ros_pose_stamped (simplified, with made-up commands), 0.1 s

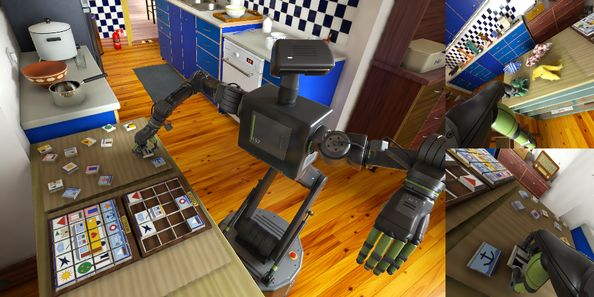R 332 -462 27, -1 1 -100, 96 -28 -1, 26, tips 16 19 107, 16 76 108, 7 44 64, -9 41 58, -21 41 52. L 325 430 312, 0 0 -100, -100 0 0, 96, tips 15 12 123, 21 -106 124, 4 -106 125, -13 -107 122, -28 -104 102. Base. Camera 797 399 813, -59 -52 -62, -68 73 4
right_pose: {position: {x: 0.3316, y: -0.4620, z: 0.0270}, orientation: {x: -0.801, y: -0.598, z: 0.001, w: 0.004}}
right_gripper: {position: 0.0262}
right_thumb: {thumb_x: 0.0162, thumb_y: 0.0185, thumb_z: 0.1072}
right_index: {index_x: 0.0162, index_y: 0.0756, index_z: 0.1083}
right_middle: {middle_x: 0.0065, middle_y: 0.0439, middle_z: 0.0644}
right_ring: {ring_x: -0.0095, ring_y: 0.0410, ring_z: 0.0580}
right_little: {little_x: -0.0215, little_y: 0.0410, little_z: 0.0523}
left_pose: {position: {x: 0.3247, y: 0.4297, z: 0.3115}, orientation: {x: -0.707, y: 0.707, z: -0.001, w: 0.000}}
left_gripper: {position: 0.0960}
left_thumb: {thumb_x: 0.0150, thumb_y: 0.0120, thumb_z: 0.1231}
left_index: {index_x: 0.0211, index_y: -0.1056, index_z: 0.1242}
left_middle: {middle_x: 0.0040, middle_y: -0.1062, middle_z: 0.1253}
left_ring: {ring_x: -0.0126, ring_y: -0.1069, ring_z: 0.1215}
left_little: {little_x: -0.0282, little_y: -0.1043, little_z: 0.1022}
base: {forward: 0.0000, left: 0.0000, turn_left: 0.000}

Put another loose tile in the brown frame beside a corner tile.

right_pose: {position: {x: 0.3418, y: -0.4312, z: 0.0472}, orientation: {x: -0.766, y: -0.642, z: 0.001, w: 0.004}}
right_gripper: {position: 0.0116}
right_thumb: {thumb_x: 0.0169, thumb_y: 0.0309, thumb_z: 0.1036}
right_index: {index_x: 0.0180, index_y: 0.0639, index_z: 0.1043}
right_middle: {middle_x: 0.0065, middle_y: 0.0439, middle_z: 0.0634}
right_ring: {ring_x: -0.0100, ring_y: 0.0418, ring_z: 0.0565}
right_little: {little_x: -0.0214, little_y: 0.0416, little_z: 0.0513}
left_pose: {position: {x: 0.3246, y: 0.4297, z: 0.3115}, orientation: {x: -0.707, y: 0.707, z: -0.001, w: 0.000}}
